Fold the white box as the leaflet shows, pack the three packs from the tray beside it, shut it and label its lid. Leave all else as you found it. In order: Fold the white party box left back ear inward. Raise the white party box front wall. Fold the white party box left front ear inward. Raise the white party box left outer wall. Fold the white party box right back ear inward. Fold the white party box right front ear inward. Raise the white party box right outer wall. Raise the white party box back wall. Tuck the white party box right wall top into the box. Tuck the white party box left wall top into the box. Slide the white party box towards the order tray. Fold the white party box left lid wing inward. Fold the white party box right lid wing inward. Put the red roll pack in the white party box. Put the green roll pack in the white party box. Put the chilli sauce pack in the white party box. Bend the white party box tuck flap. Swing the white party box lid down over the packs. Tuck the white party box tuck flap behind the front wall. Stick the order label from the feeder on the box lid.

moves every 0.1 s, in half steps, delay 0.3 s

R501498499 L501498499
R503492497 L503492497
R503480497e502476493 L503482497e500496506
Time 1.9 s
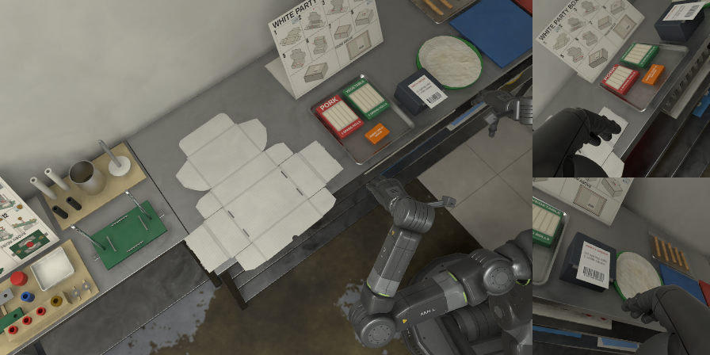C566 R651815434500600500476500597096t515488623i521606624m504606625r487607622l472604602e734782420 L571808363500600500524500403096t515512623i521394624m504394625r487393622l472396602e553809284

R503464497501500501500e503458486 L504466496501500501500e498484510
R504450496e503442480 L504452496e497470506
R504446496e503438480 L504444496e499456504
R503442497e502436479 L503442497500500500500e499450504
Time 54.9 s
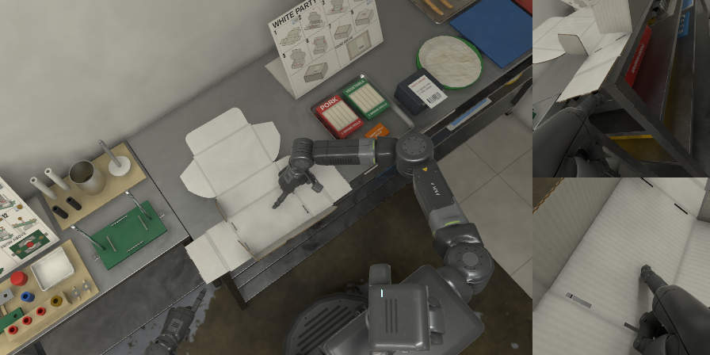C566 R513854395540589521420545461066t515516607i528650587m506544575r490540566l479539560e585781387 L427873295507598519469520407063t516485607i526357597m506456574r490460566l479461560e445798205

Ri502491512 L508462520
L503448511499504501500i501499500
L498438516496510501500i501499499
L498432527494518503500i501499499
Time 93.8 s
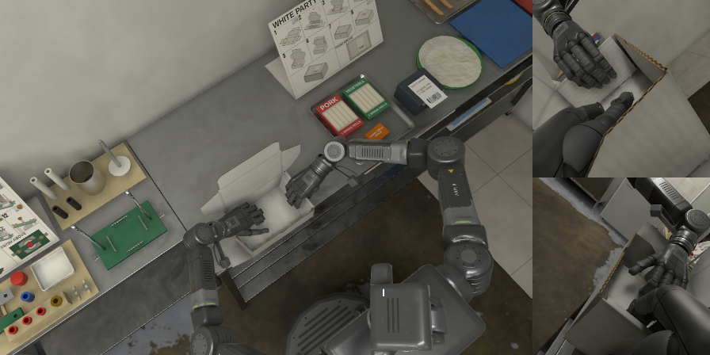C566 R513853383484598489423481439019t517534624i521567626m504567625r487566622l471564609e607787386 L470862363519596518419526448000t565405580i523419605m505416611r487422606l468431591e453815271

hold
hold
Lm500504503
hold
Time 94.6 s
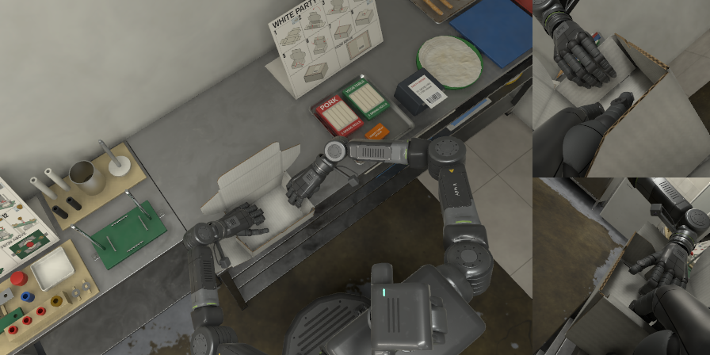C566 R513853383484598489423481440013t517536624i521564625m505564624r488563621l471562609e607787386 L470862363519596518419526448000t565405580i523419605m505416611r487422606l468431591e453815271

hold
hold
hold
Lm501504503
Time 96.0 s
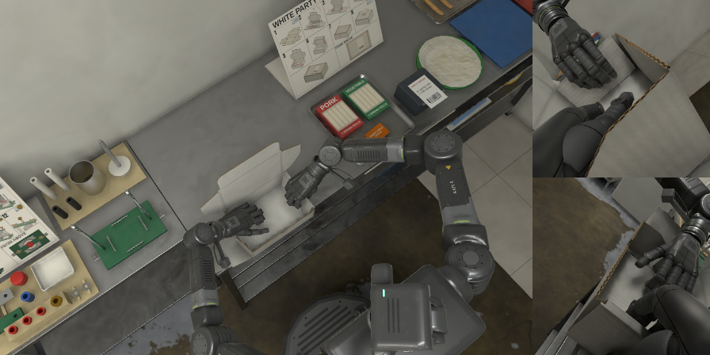C566 R513853383496600498421496439012t517536624i521563624m505563623r487562621l471561609e604782388 L470862363519596518419526448000t565405580i523419605m505416611r487422606l468431591e453815271

R503516503510500485500i499484495m500496500r500497499l500499500 Lm500504503
R504516504507500490500
R504516504503502494500
hold
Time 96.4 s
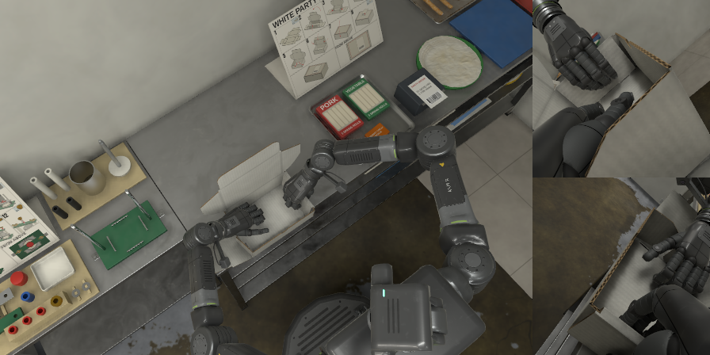C566 R513853383508599507421511440012t517535624i521562624m505562622r488561620l473562609e598776389 L470862363519596518419526448000t565405580i523419605m505415611r487422606l468431591e453815271

hold
hold
Rt505533483i500486496r500499500l500501500 Lm501504503
R504516504500500494500
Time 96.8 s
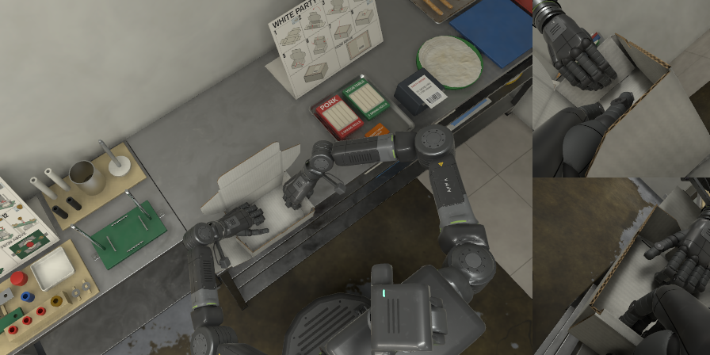C566 R513853383509599508420512441011t517536624i521562624m505562623r487560620l473561609e597775389 L470862363520596518419526448000t565405580i523419605m504416611r487422606l468431591e453815271

R504516504499500490500
R504516504499502487500
R504518504497502486500
R503518503496502487500
R503516503496502487500
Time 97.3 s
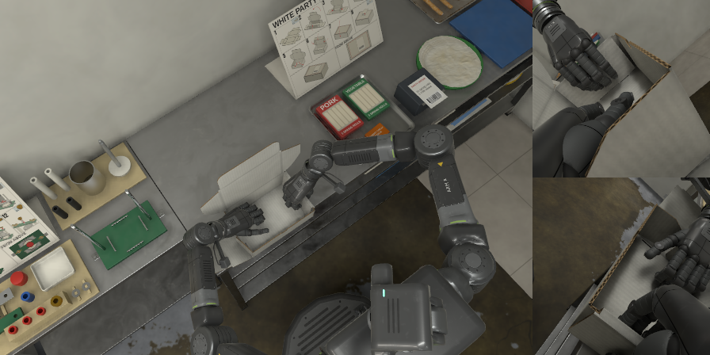C566 R513853383510599508421513440011t517536624i522562624m505562623r487561620l473562609e596775389 L470862363520596518419526448000t565405580i523419605m505416611r487422606l468431591e453815271

R497512500497500489500t503527486r500497500l500499500
R496514499497500489500
R497514497496502490500t503526487i498486495m500497499
Rr501496499
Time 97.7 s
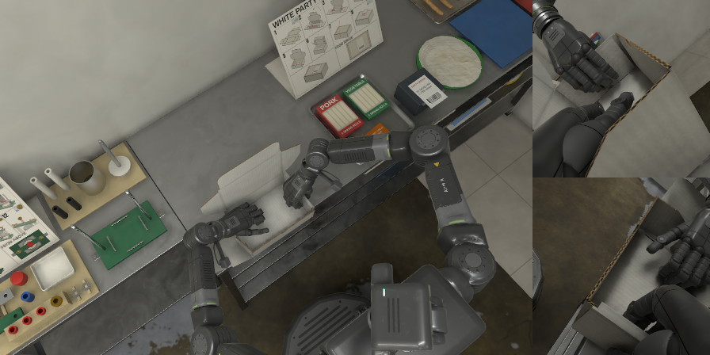C566 R514854384517598505421517442004t518541622i522560624m505561623r487560620l473562609e593775389 L470862364520596518419526448000t565405580i523419605m505416611r487422606l468431591e453815271

R499514499499500496500 Lm501503503
hold
hold
R499514499506498500500
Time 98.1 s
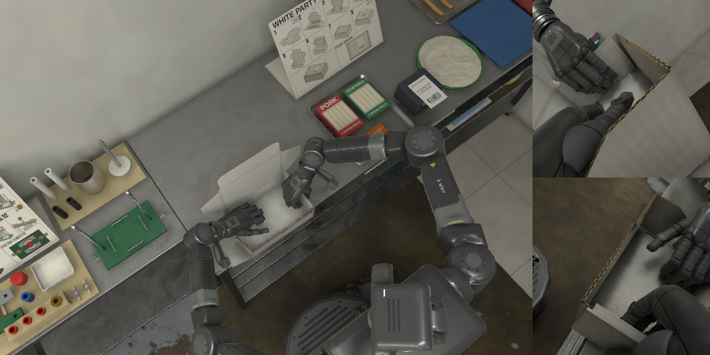C566 R513854383522597503421520442005t517541622i521560624m505561623r487560621l473561609e590775389 L470862363520596518419526448000t565405580i523419605m505416611r487422606l468431591e453815271

R500514497510498504500
R500514497511498506500
R500512497511496506500
R500514497513496507500
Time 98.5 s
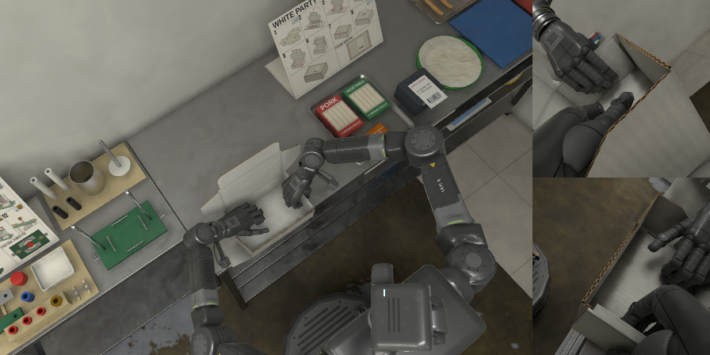C566 R513854383521598507421521442004t517541622i520560624m505560623r488559621l473561609e591775389 L470862363520596518419526448000t565405580i523419605m505416611r487422606l468431591e453815271

R500514497513498507500
R500514497513496507500e510490502
R500514497513496507500 Lm500502504
hold
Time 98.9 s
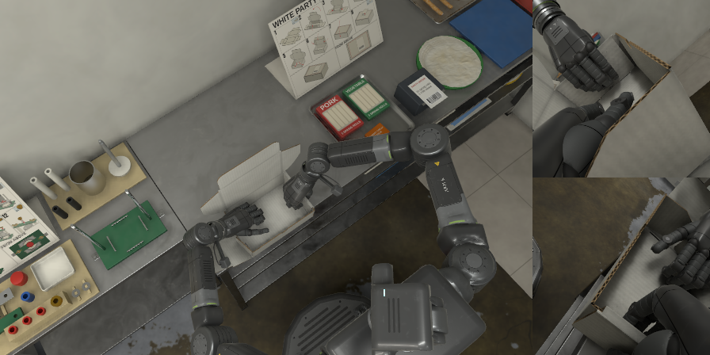C566 R514854383515598515421521442005t517541622i520560624m505561623r488559621l473561609e595773389 L470862363520596518419526447000t565405580i523419605m505416611r487422606l468431591e453815271

R499514499504500501500
hold
Lm501502503
hold
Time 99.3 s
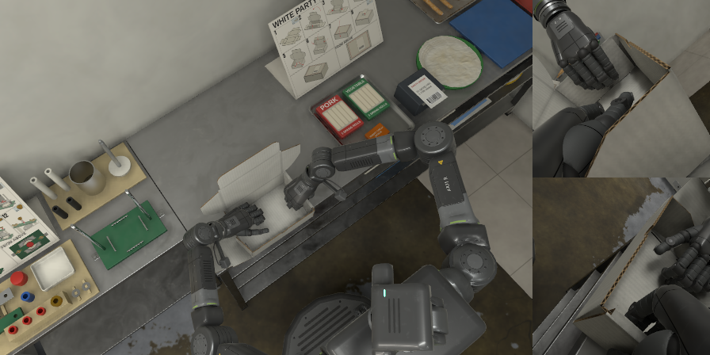C566 R514854383510597521421521442005t517541622i520560624m505561623r488559621l473561609e596772389 L470862363520596518419526448000t565405580i523419605m505416611r487422606l468431591e453815271

hold
Rt497499503i500486495m500507499r501507499l501511500
Rt498504502m501508500r501510501l500513501
R499514501t497507501m501514505r501514504l501513500
Rt498508499i500489495m501514504r500514503l502513499
Rt498511497m500514503r500514502l501513498
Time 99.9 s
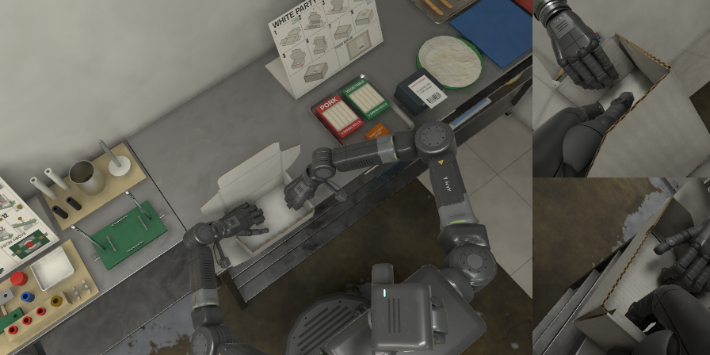C566 R514854383510597521421521442006t516539623i520559624m505561623r488559620l473564610e596771389 L470862363520596518419526448000t565405580i523419605m505416611r487422606l468431591e453815271

Rt497507497m500515502r500515501l500513498
Rt495497498m500515501r500515500l498512497
R501510504501498496500t494491499m500515501r500515499l498512496
Rt494489499i499488495m501515501r499515498l497512496
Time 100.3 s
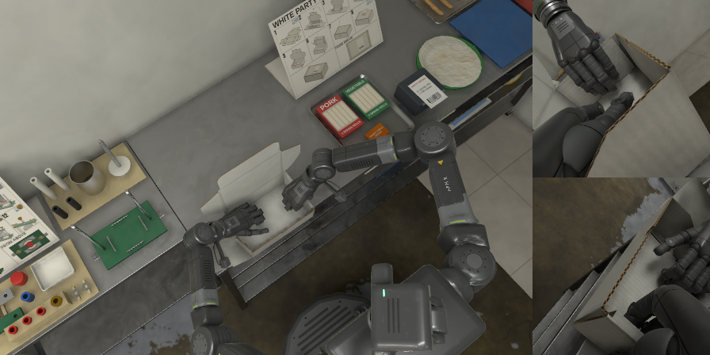C566 R513854383509597521421519442016t514537626i521557623m506581627r489580624l475584609e596772389 L470862363520596518419526448000t565405580i523419605m505415611r487422606l468431591e453815271

R504510504t499497499m501515500r499515497l497512495
Rt503510499i499488495m500515500r499515496l497511494
Rm500515500r499515495l498510494
Ri499488494m500515499r499513495
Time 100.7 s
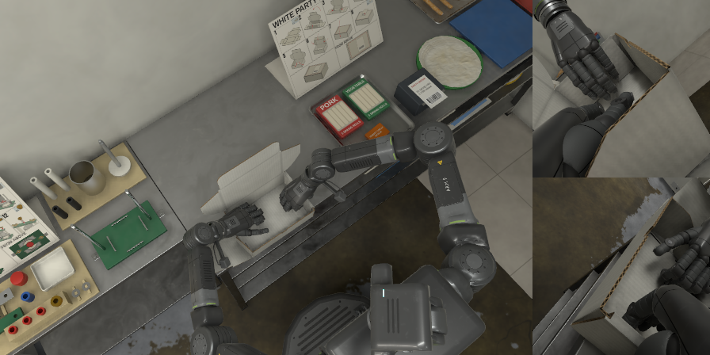C566 R513854383509597521421520442025t509530625i521556622m506584627r489597623l472598605e596772389 L470862363519596518419526448000t565405580i523419605m505415611r487422606l468431591e453815271

R504510504493500496500t502508499i499487494m500515500r500509496
R504508504477502494500t504514496m500515499
R506506506466502494500t505514496m500515499 Lm501503503
R506504503462502492500m500515498
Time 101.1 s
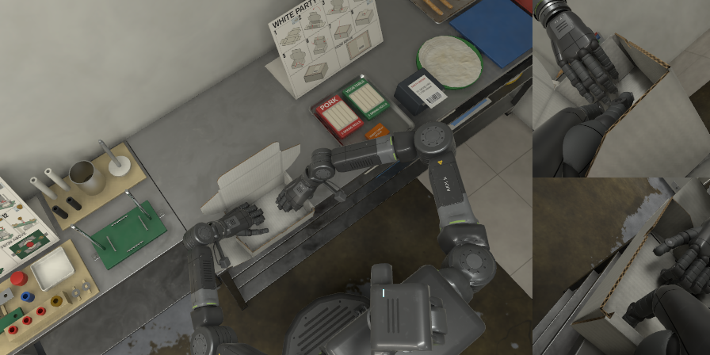C566 R513854383509597521421520442022t510535625i521556623m506589627r487616618l469611598e596772389 L470862363519596518419526448000t565405580i523419605m505415611r487422606l468431591e453815271

R506500500462500492500t506512497m501515497
R506498500460500494500t507511497m501515496
R506496500459502495500
R504494499460502497500 Lm499503504
